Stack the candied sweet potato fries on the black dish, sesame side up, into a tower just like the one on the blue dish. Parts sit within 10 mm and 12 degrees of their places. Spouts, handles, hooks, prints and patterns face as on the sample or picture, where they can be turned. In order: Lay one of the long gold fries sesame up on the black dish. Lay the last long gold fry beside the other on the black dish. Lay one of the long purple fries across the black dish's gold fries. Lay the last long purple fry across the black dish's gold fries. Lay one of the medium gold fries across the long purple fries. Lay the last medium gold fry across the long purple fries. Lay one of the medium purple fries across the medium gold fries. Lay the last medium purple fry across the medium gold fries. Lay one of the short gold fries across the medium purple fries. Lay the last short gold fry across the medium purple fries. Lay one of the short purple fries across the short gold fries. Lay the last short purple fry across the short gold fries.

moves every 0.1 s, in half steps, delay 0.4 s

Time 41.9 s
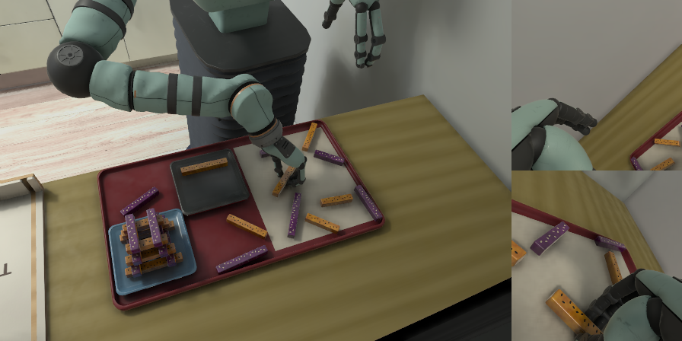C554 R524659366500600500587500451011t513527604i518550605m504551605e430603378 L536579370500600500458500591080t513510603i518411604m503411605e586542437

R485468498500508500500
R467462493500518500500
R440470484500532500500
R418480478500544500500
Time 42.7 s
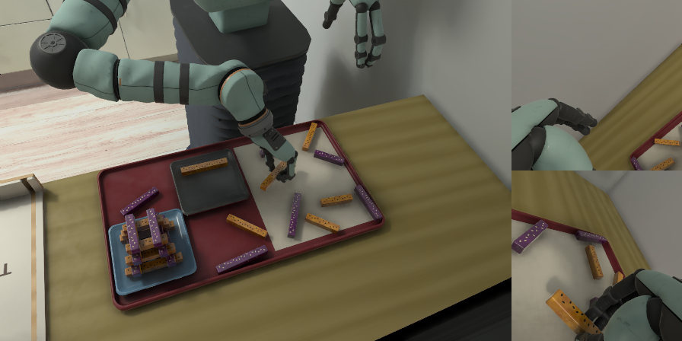C554 R514651363500600500576500435010t513527604i517549605m503550605e420597380 L536579370500600500458500591080t513510603i518411604m503411605e586542437

R438500483501534503500
R458504489499524502500
R479502497499512502500
R495498501500504500500
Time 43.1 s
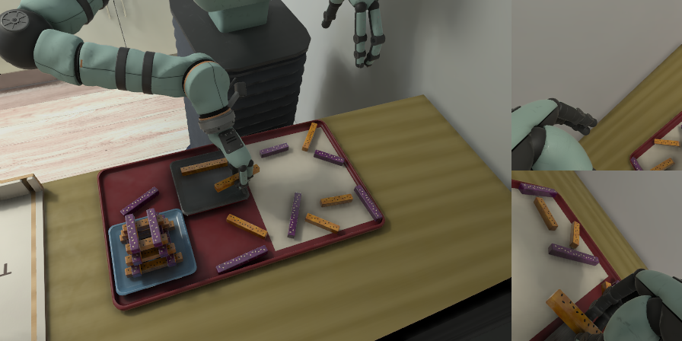C554 R494650357501600500548500412010t513527604i517549605m503550605e408591385 L536579370500600500458500591080t513510603i518411604m503411605e587541437

hold
hold
R502514501
R503528499
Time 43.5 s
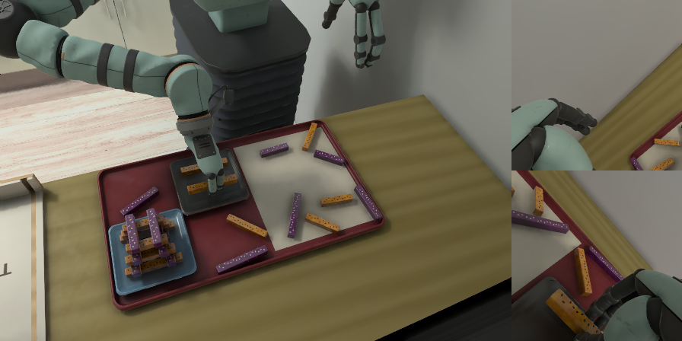C554 R486651355500600500534500406010t513527604i517549605m503550605e406590387 L536579370500600500458500591080t513510603i518411604m503411605e587541437

R503524502
R502514504
R501504503
hold
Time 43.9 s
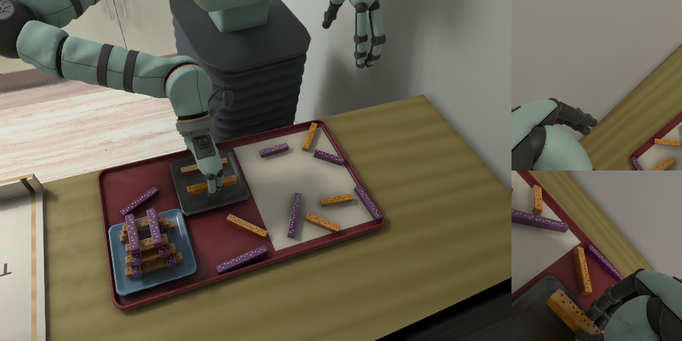C554 R486654354500600500534500406010t513527604i517549605m503550605e406593387 L536579370500600500458500591080t513510603i518411604m503411605e587541437

hold
R501498503t500503500i500498500m500499500
Rt500501500i500499500m500499500
R501498503t500499500i500501500m500501500
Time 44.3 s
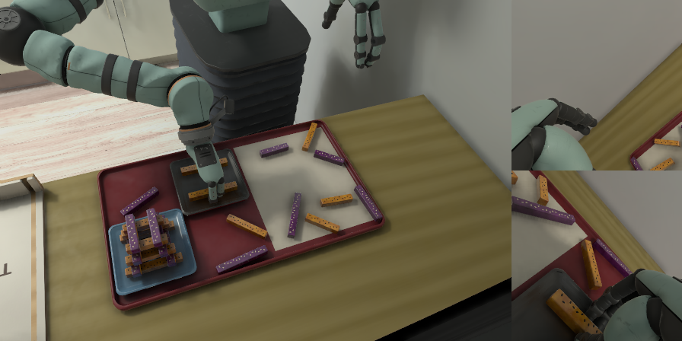C554 R486656354500600500534500406010t513527604i517549605m503550605e406594387 L536579370500600500458500591080t513510603i518411604m503411605e587541437

Rt500498500i500502500m500502500
Rt500498500i500503500m500503500
R501496503t500497500i500503500m500503500
R501488503i500505500m500504500
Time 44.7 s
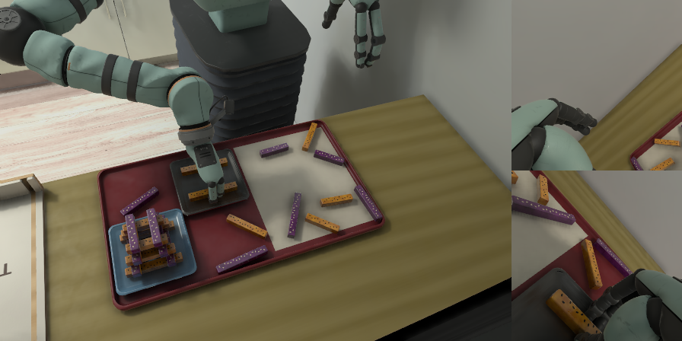C554 R486657354500600500534500406014t513524604i518551606m503552605e406594387 L536579370500600500458500591080t513510603i518411604m503411605e587541437

R502478501m500504500
R507468488500498500500i500504500
R513462473500496500500
R525472450499494502500m500501500
R535486428499494502500
R538494418498492499500
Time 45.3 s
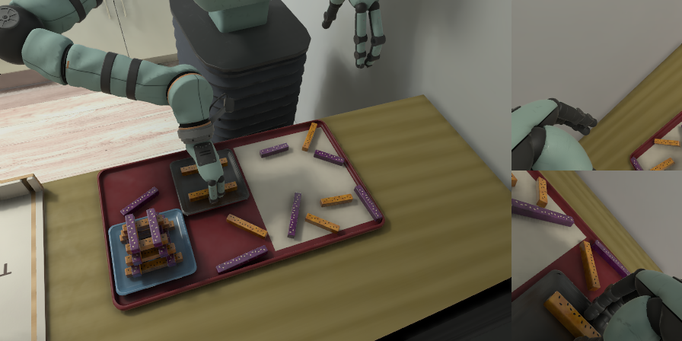C554 R487654354500600500534500406020t513522604i518555606m503556605e407592387 L536579370500600500458500591080t513510603i518411604m503411605e587541437

R539496416498492499500
R535498423498492499500
R533502431498494499500
R527504446498494499500
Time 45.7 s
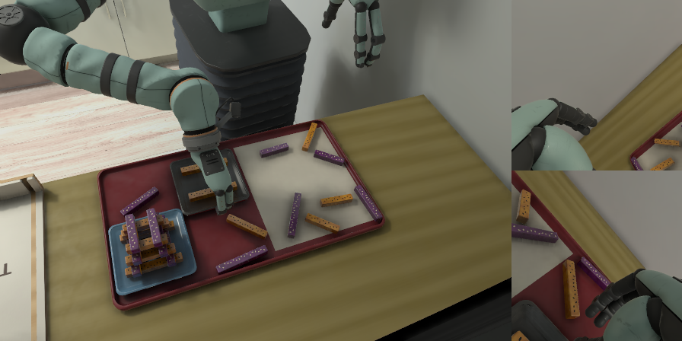C554 R493650341499600500538501408022t513522604i518557606m503557605e414592382 L536579370500600500458500591080t513510603i518411604m503411605e587541437

R518506462
R508504482
hold
R501496503
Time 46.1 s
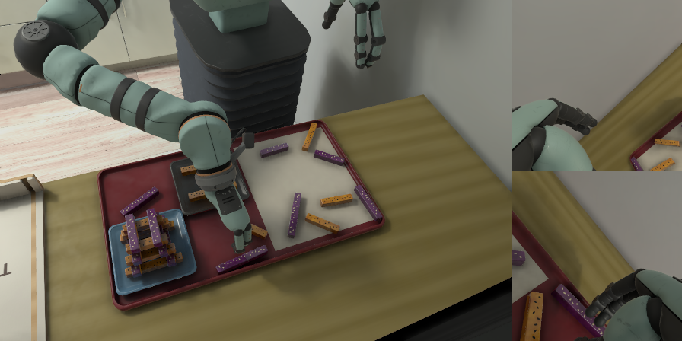C554 R501651323500600501544501410022t513522604i518557606m503557605e425595378 L536579370500600500458500591080t513510603i518411604m503411605e587541437

hold
R501500503
R501514503
R501526503
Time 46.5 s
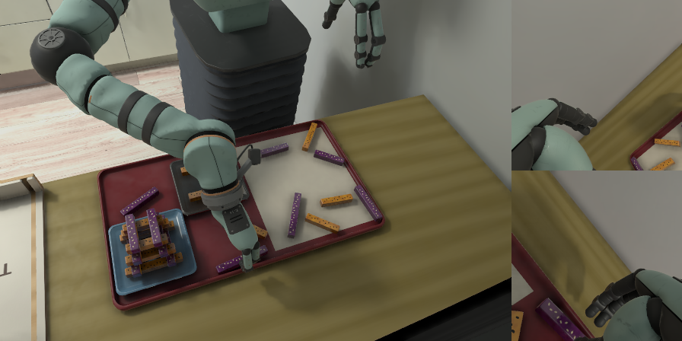C554 R502652320500600500544500410022t513522604i518557606m503557605e427596378 L536579370500600500458500591080t513510603i518411604m503411605e586541437

R501520503e507506500
R500504504
R497496510
R495496516
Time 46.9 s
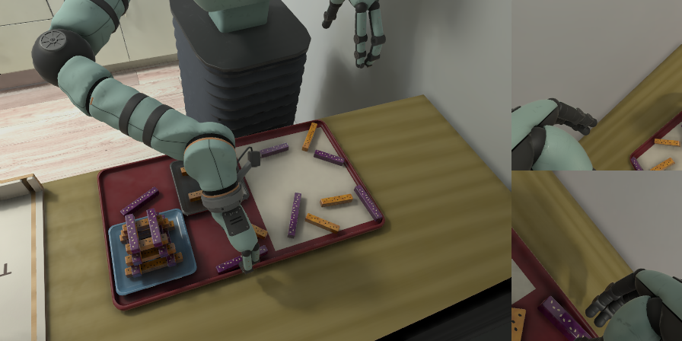C554 R502655320500600500544500410022t513522604i518557606m503557605e428598378 L536579370500600500458500591080t513510603i518411604m503411605e587541437

R494496518
R494496518
R493496517
R493496517
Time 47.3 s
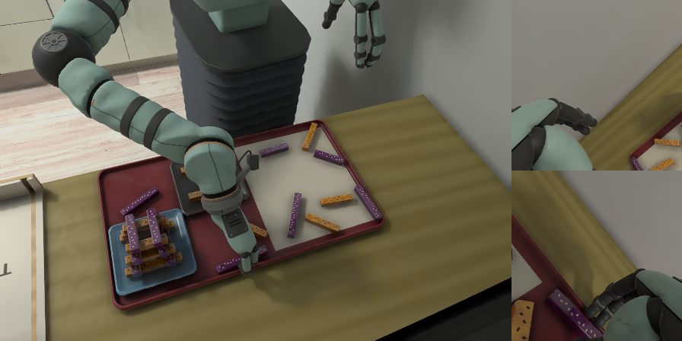C554 R501656321500600500544500410022t513522604i518557606m503557605e426597378 L536579370500600500458500591080t513510603i518411604m503411605e587541437

R496498511
R500502504
R501506503
R501510503
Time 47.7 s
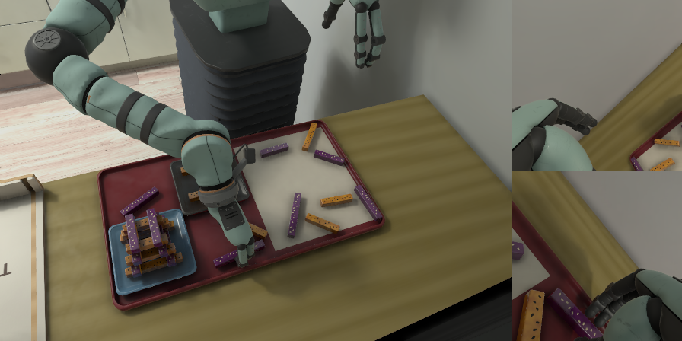C554 R499656325500600500544500410022t513522604i518557606m503557605e424597379 L536579370500600500458500591080t513510603i518411604m503411605e587541437

R501506503
hold
hold
Rt500503500i500496500m500497500
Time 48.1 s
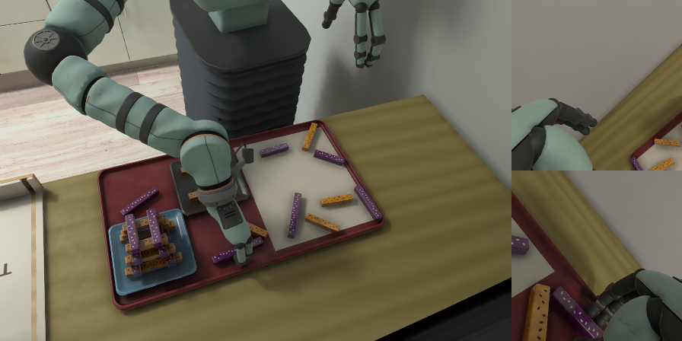C554 R499658325500600500544500410022t513522604i518557606m503557605e424598379 L536579370500600500458500591080t513510603i518411604m503411605e587541437

Rt500505500i500494500m500495500
Rt500505500i500494500m500495500
Rt500504500i500495500m500495500
Rt500502499i500497499m500499499
Rt501506498i500495498m500498499
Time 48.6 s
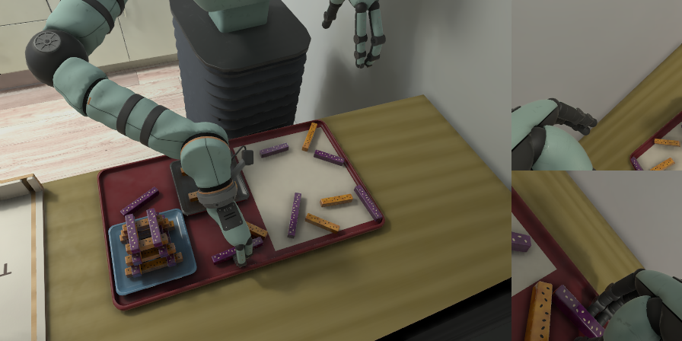C554 R499659325500600500544500410015t513525604i518553606m503554605e424598379 L536579370500600500458500591080t513510603i518411604m503411605e587541437

Rt501507498
R501488503
R500478504500498500500
R497466510500490500500
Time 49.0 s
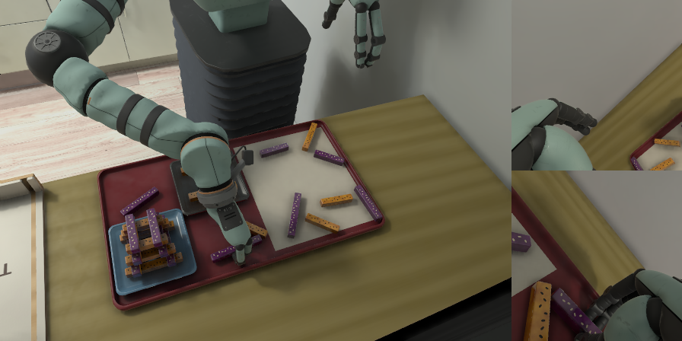C554 R499659325500600500544500410010t513527604i518550605m503551605e424598379 L536579370500600500458500591080t513510603i518411604m503411605e587541437

R492458518500482500500
R485466530500468500500
R477478540500456500500
R473484542500452500500
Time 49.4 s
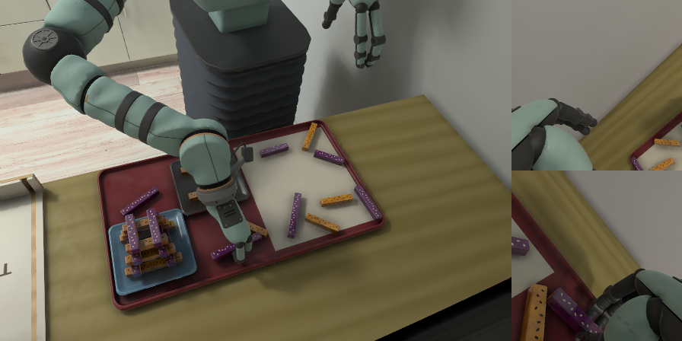C554 R498654326500600500549500413010t513528604i518550605m503551605e422596379 L536579370500600500458500591080t513510603i518411604m503411605e587541437

R472488544500452500500
R474492545500450500500
R475492543500450500500
R475490543502452501500
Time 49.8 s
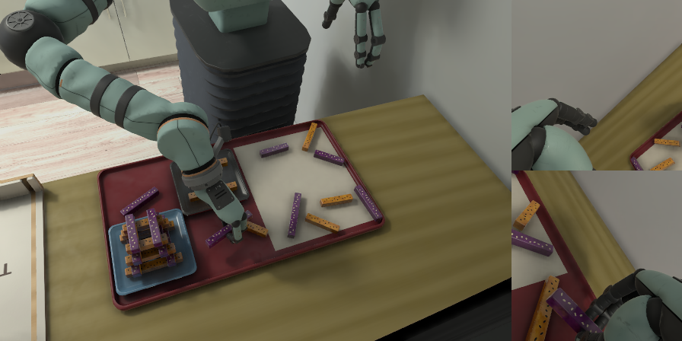C554 R494650333500600500571500430010t513528604i518550605m503551605e413591383 L536579370500600500458500591080t513510603i518411604m503411605e587541437

R475490543502452501500
R474492545503450499500
R474492545503450499500
R475490543500450500500
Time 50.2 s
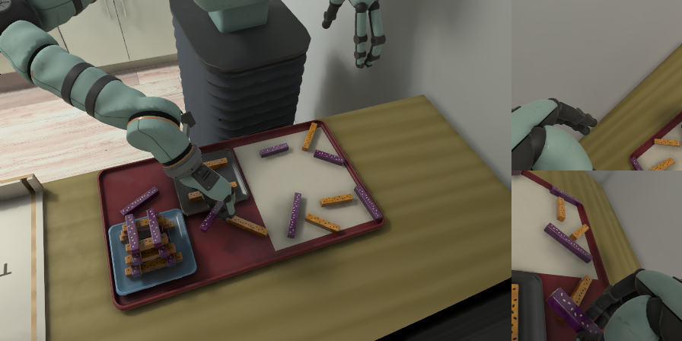C554 R488648342500600499592500460010t513528604i518550605m503551605e405587387 L536579370500600500458500591080t513510603i518411604m503411605e587541437

R475492543500450500500
R476494542502454501500
R478494538502458501500
R482498531502466501500
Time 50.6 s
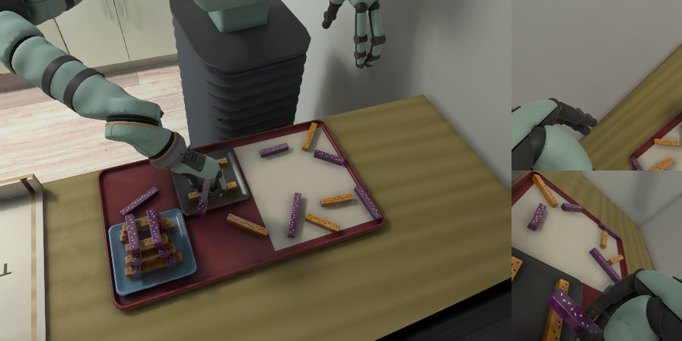C554 R482647351500600499600500497010t513528604i518550605m503551605e401586390 L536579370500600500458500591080t513510603i518411604m503411605e587541437

R487502522502476501500
R494502515500486500500
hold
hold
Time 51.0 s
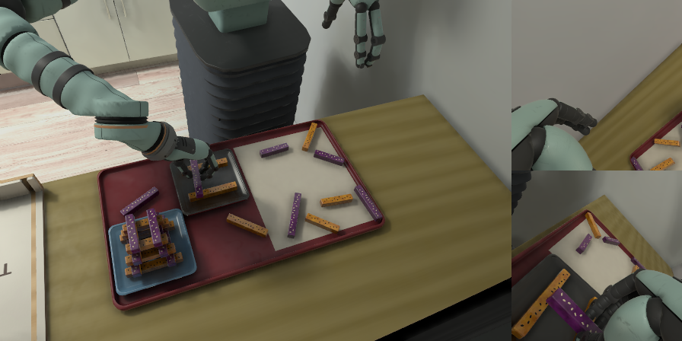C554 R477647359500600500595500530010t513528604i518550605m503551605e399586392 L536579370500600500458500591080t513510603i518411604m503411605e587541437

hold
R501514503
R499530502500502500500
R500526500
R502514501t500505499m501497499
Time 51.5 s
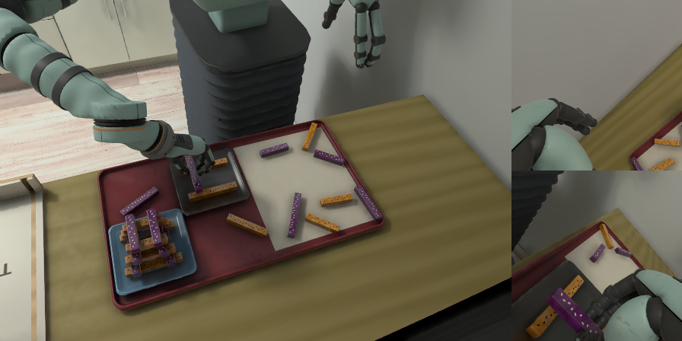C554 R476647360500600500594500534010t513528604i518550605m503551605e398587392 L536579370500600500458500591080t513510603i518411604m503411605e587541437

hold
R500498504
hold
R501496503
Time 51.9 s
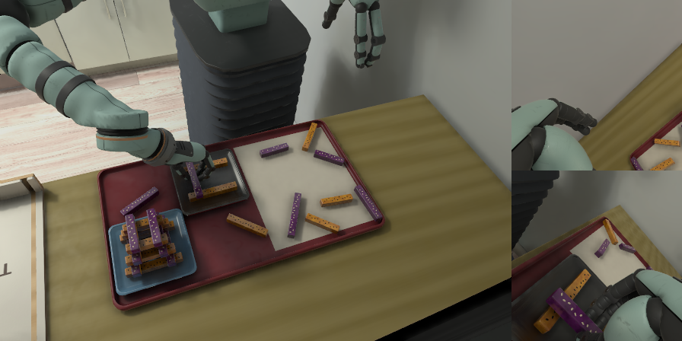C554 R476653360500600500594500533010t513528604i518550605m503551605e399590392 L536579370500600500458500591080t513510603i518411604m503411605e587541437

Rt500504499i500498500m500499500
Rt500501500i500499500
R501498503t500499500i500501500m500501500
Rt500499500
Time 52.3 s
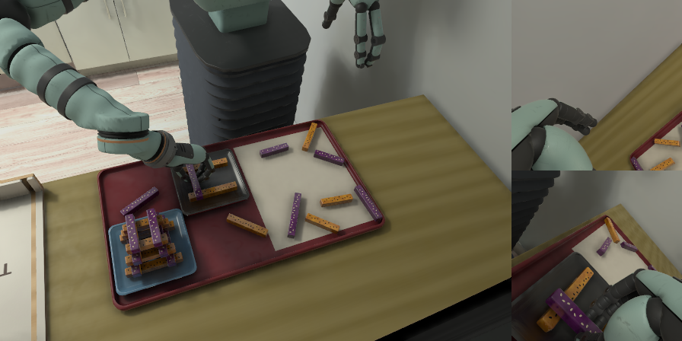C554 R476653360500600500594500533010t513527604i518550605m504551605e399590392 L536579370500600500458500591080t513510603i518411604m503411605e587541437

R501498503t500498500i500502500m500502500
Rt500497500i500503500m500503500
R501496503t500496500i500504500m500504500
R501486503i500504500
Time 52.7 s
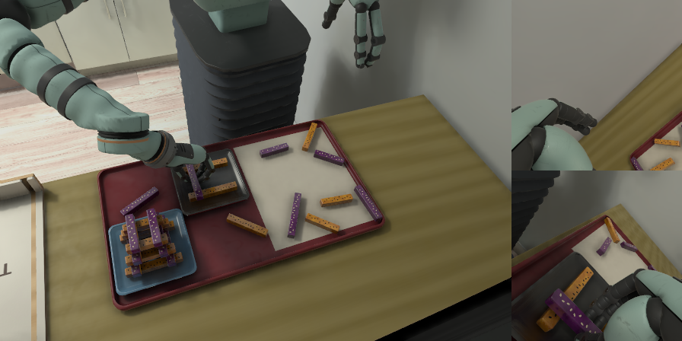C554 R476653360500600500594500533012t513526605i518551605m504552605e399590392 L536579370500600500458500591080t513510603i518411604m503411605e587541437

R503476502m500503500
R520468498500506500500i500502500
R538466490500512500500
R564478482500520500500e539502469
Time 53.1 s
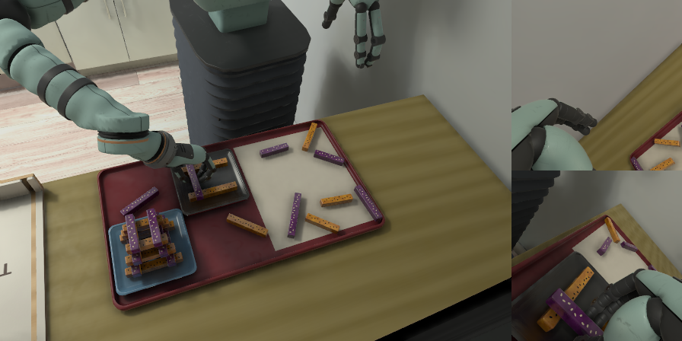C554 R476652360500600500594500533020t513523605i518555605m504555605e399590392 L536579370500600500458500591080t513510603i518411604m503411605e587541437

R587492474500526500500
R598500471500528500500
R599504469500530500500
R598504471498530499500
